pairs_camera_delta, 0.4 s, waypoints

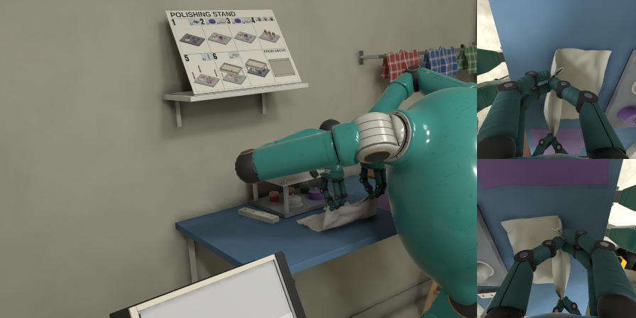R 443 113 1558, 5 96 26, 54 20 -82, 0, tips 0 3 143, 12 16 145, -12 14 146. L 290 142 1464, 5 96 26, -52 -20 83, 0, tips 0 -3 143, 12 -17 146, -12 -15 146. Base. Camera 558, -7 -97 -21

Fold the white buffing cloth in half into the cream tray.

R: position x=-17 y=-35 z=+16 rotation rx=+2.9 ry=-0.6 rz=+1.5 thumb thumb_x=+0 thumb_y=+4 thumb_z=-2 index index_x=+0 index_y=-3 index_z=-1 middle middle_x=+0 middle_y=-5 middle_z=-2 | L: position x=-15 y=-35 z=+16 rotation rx=+2.5 ry=-0.5 rz=+1.5 thumb thumb_x=+0 thumb_y=-4 thumb_z=-3 index index_x=+0 index_y=+4 index_z=-2 middle middle_x=+0 middle_y=+4 middle_z=-2 | base forward=+0 left=+0 turn_left=+0.0
